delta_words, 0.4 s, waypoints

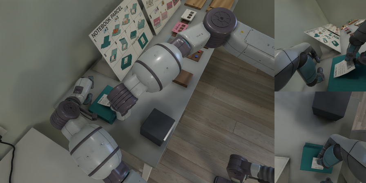R -104 769 441, -51 54 66, 32 84 -44, 0, tips 21 47 153, 25 64 155, 9 54 86. L -216 758 495, 3 90 44, -7 45 -89, 9, tips 24 -37 133, 26 -79 135, 9 -54 92. Base. Camera 836, 1 84 55, 100 -1 0

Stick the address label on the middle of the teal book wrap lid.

R left 1 away 2t500504499i500496499m500500500 L right 45 down 11 away 22 tipaway 1 cw 8 close 1t500500500i500500500m500501500 B500500500
